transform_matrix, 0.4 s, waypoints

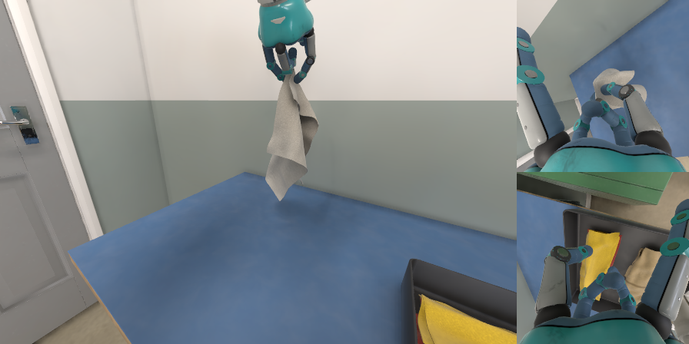R 386 -295 126, 24 0 -97, -78 60 -19, 34, tips 0 -28 123, 98 0 106, 0 20 123, 17 0 79. L 541 206 340, 65 4 -76, 11 -99 4, 1, tips 0 5 121, 98 0 107, 0 -9 123, 17 0 79. Base. Head 32 20. Camera 156 49 301, 80 49 -34, 52 -85 0
right matrix: -0.580 -0.778 0.242 0.386 -0.802 0.598 0.000 -0.295 -0.145 -0.195 -0.970 0.126; gripper: 0.034; thumb: 0.000 -0.028 0.123; index: 0.098 0.000 0.106; middle: 0.000 0.020 0.123; ring: 0.017 0.000 0.079
left matrix: 0.753 0.107 0.649 0.541 0.110 -0.993 0.036 0.206 0.649 0.044 -0.760 0.340; gripper: 0.001; thumb: 0.000 0.005 0.121; index: 0.098 0.000 0.107; middle: 0.000 -0.009 0.123; ring: 0.017 0.000 0.079
base: 0.000 0.000 0.000
head: 0.551 0.351

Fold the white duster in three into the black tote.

right matrix: -0.580 -0.778 0.242 0.386 -0.802 0.598 0.000 -0.295 -0.145 -0.195 -0.970 0.125; thumb: 0.000 -0.029 0.123; index: 0.097 0.000 0.106; ring: 0.017 0.000 0.080
left matrix: 0.764 0.122 0.633 0.517 0.119 -0.992 0.049 0.154 0.634 0.038 -0.773 0.396; gripper: 0.000; thumb: 0.000 -0.001 0.118; middle: 0.000 -0.002 0.119
base: 0.000 0.000 0.001
head: 0.549 0.351
